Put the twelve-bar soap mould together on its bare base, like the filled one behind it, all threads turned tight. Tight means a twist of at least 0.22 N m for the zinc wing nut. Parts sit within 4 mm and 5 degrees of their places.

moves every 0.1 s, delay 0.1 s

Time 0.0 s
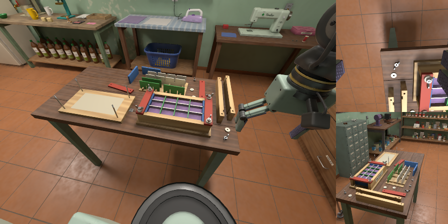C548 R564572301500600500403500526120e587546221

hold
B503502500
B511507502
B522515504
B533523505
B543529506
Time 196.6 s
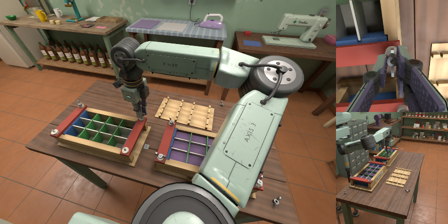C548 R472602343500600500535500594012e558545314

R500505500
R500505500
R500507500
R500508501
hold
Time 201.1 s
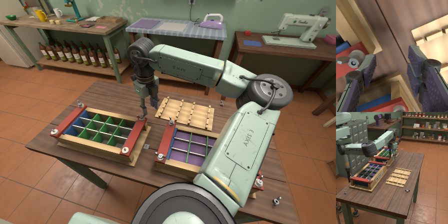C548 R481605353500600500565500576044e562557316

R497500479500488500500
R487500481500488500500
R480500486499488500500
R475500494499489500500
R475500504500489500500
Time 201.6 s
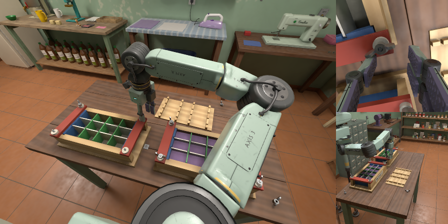C548 R477605344500600500547500588044e562558315

R478500513500489500500
R484500520500489500500
R493500523500488500500
R502500524500489501500
R511500520500489501500
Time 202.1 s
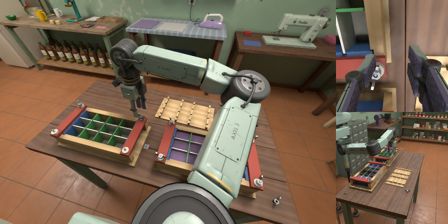C548 R469605352501600500528500596045e553558322

R517500513501489500500e510498493
R520500503501489500500e516491487
R520500494501488500500e517492486
R514500485500488500500
R507500479500489499500
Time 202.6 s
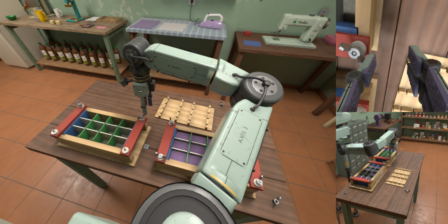C548 R477605355500600500507500600044e558557318

R497500477500489499500
R489500478500489500500
R481500484499488500500
R476500492499488500500
R474500501499489500500
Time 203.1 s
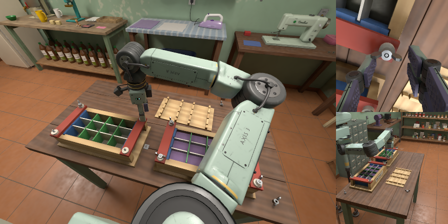C548 R473605345500600500487500599044e559557318

R476500509500489500500
R484500518500489500500
R491500522500489501500
R501500523501489501500
R509500519501489500500
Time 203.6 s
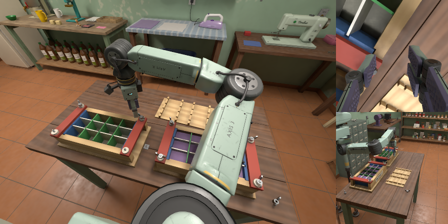C548 R464605352500600499467501594044e549558324

R517500511500489500500
R520500503500489500500
R520500493501488500500e519497487
R516500484501488500500e517488485
R508500478500489500500e513490488
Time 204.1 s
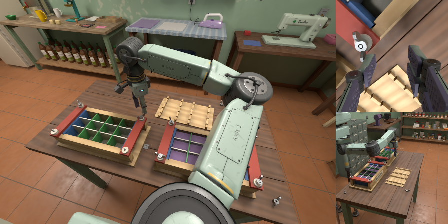C548 R473605354500600500448500585044e555559321

R500500475499489500500
R490500477499488500500
R482500481500488500500
R476500489500489500500
R477500496500490500500
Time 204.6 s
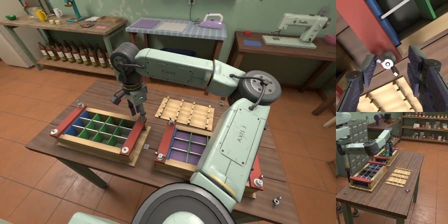C548 R469605343500600501431500572044e557557319

R491500498499493500500
R508501496
R519501500500500500500
R521501506
R514501506
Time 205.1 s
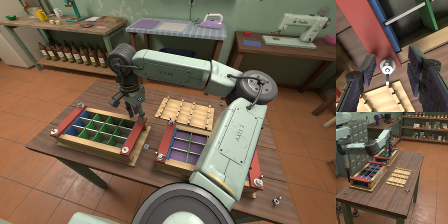C548 R470605342500600500425500567044e555557320

hold
hold
hold
R500500500500500500460
R500500500500504500460
R499500500500522500460
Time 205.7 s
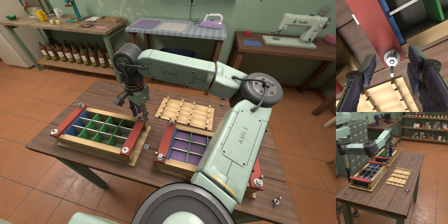C548 R472606343500600500425500567043e558558319

R499500499500542500463
R500499500500552500500
R500499500500555500500
R499499500500555500500
R499499500500555500500
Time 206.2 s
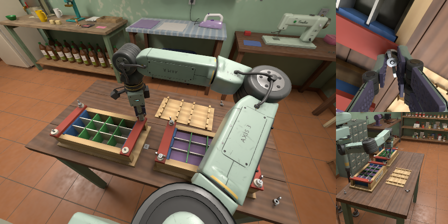C548 R472606343500600500487500599013e558551316

R500499500500556500500e500492497
R500499500500555500500e500500500
R499499500501555500500e500498499
R499499500501552500500e499501501
R499499500501533500500
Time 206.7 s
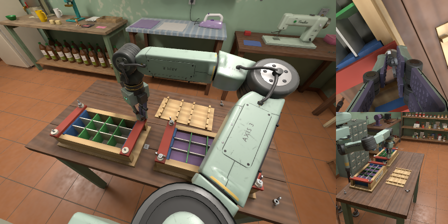C548 R472606343500600499576500565012e557546315

R499499500500515500500
hold
hold
R500500500500500500500
hold
hold
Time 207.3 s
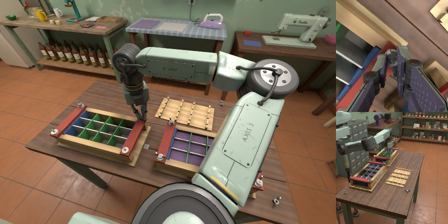C548 R472606343500600500591500541012e558547315

hold
R500500500500500500520
hold
hold
R500500500
hold
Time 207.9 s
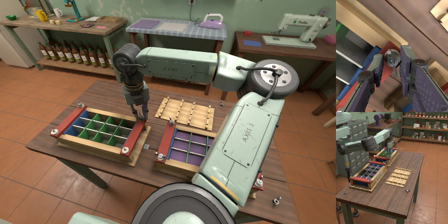C548 R472606343500600500591500541027e558547315

hold
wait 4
R500498500500501500500
R500497500
R500498500501501500500
hold
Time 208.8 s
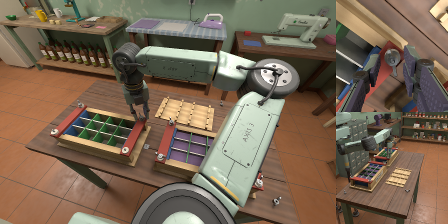C548 R472605343500600500592500540032e558547315

hold
R502488501
R506476503500501500500
R518470508500502500500
R532473513499504500500
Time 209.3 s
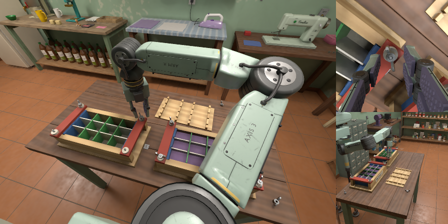C548 R473600344500600501592500539032e558545313

R544482518499505500500
R549493520500506500500
R551499522500506499500
R550500522500506499500
R550501522500506500500
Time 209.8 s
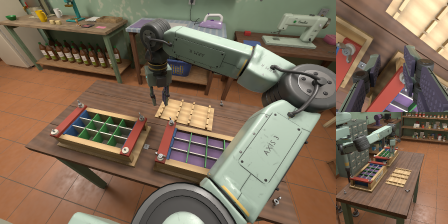C548 R495592353500600500595500531032e569545303

R551501521500506500500
R550500521501506499500
R551500521501507499500
R551500521500506499500
R550500521500506499500
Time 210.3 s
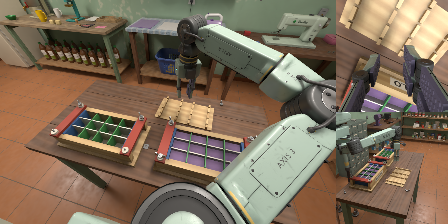C548 R522593365500600500598500519032e577548295

R551500522500506500500
R551501522501506500500
R550502522501506499500
R550505521500506499497
R549510521500506499500
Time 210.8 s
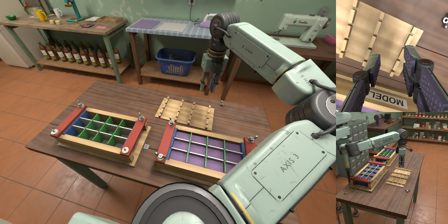C548 R548593376500600500600500509032e579550293

R549516521501506499500
R545524520501506499500
R539531518501505499500
R530541514501504499500
R521545510500503500500
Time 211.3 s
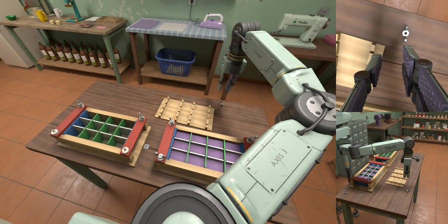C548 R573603386500600500600500498029e578556298

R511539506
R504529503
R501516501501500499500
hold
hold
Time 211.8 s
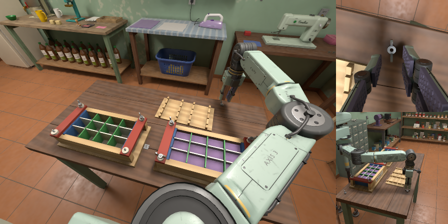C548 R579620389500600499600500496029e579565299

hold
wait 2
R499501500
hold
R500501500
hold
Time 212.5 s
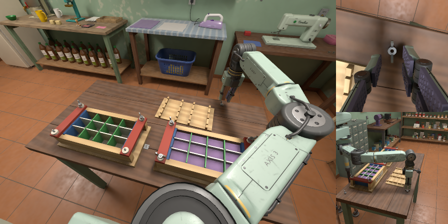C548 R579620389500600500600500496029e579565299

hold
R500512500
R500524500
R500527501
R500520501
R499511500
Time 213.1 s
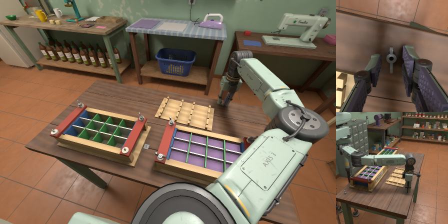C548 R579629389500600500600500496029e580569299

hold
hold
R500500500500500500477
hold
hold
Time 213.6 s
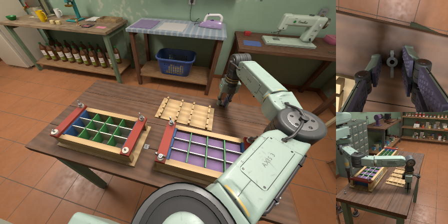C548 R579631389500600500600500496026e580570299

hold
hold
hold
hold
hold
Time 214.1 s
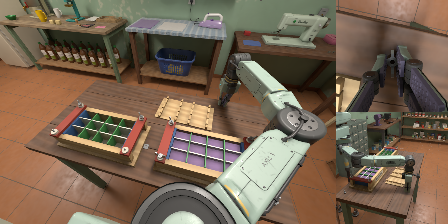C548 R579631389500600500600500496013e580570299

hold
hold
R500487500
R499472499e500490498
R494457496501498500500
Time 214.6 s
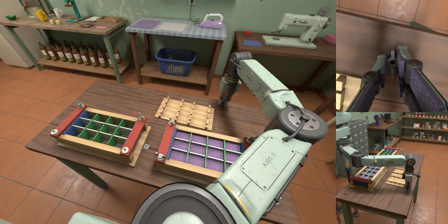C548 R578627389500600500600500496012e580570299

R488452491500497500500
R482452486499496500500
R475455482499494500500
R467464477500492500500
R461471473500491500500
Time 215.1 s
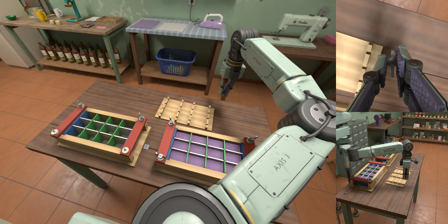C548 R569604383501600501600499503012e581559295

R458480470499491501500
R456487469499490501500
R454493467499489501500
R454497467499489501500
R454500467499490501500
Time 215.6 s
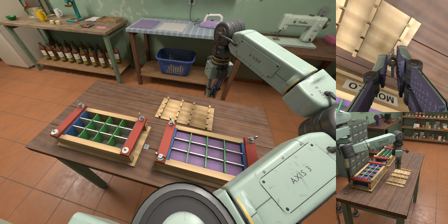C548 R547596366501600501598499521012e584552286

R454501468499490501500
R452501467499489501500
R453501468499489501500
R454501468499489501500
R454501468499489501500e495499510
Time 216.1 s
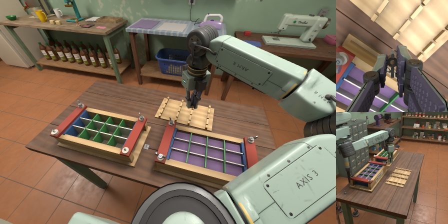C548 R523596349501600501592499539012e584550284

R452500467499489501500e492497513
R452500467499489501500e490495516
R453501467499489501500e487493518
R453501467500489501500e484492521
R453501467500490501500e481491524
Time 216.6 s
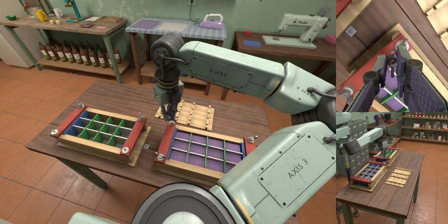C548 R499596332501600500582499557012e580547291

R454501468499490501500
R453502468499489501500
R454503468499489500500e468498535
R453505467499489501500e463506540
R456508469499490501500e461503536
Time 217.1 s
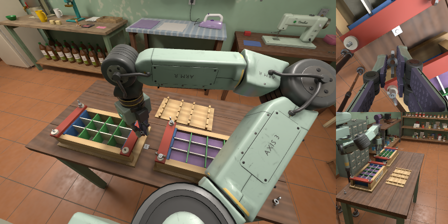C548 R475596314501600500570499572012e566542305

R467512477500493501500e469499525
R479513485500495501500e478507520
R490509493e490510512
hold
hold
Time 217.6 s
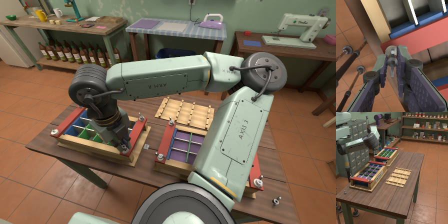C548 R462602305500600500562500578012e552545318

hold
hold
R500501500
R500502500
R500504500
R500505500
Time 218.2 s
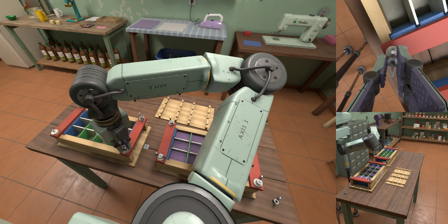C548 R462602305500600500562500578012e552545318

R500506500
R500505500
R500505500
R500504500
hold
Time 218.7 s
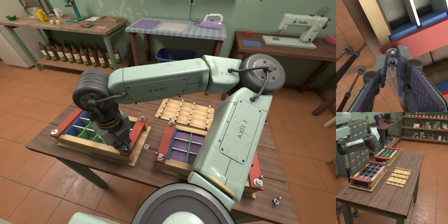C548 R462605305500600500562500578012e552546319

hold
R500502500500523500500e500501500
R500502501500545500500e500497498
R500502501499556500500e500501500
R500502501500557500500e500500500
R500502501500558500500e500500500
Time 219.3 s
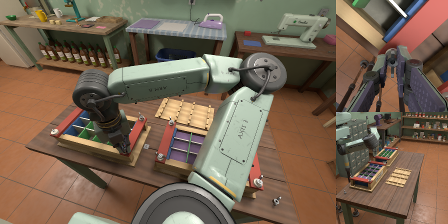C548 R462605306500600500592500538012e552545319

R500502501500554500532e501498499
R500502500500535500500e500501501
R500501500500514500500
hold
hold
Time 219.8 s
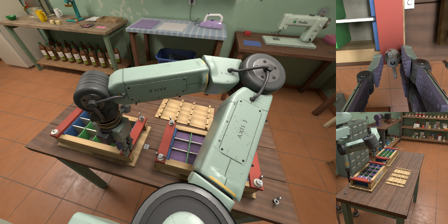C548 R462606306500600500595500468028e552546319

hold
R501500501500499500500
R509500508500495500500
R518499514500491500500
R523499512500489500500
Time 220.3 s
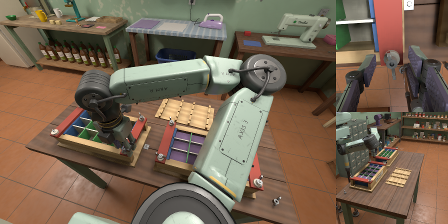C548 R464606307500600500595500470044e553547318

R524500505500489500500
R521500495500489500500
R518500488500488499500
R509500483500488499500
R501501480500489499500
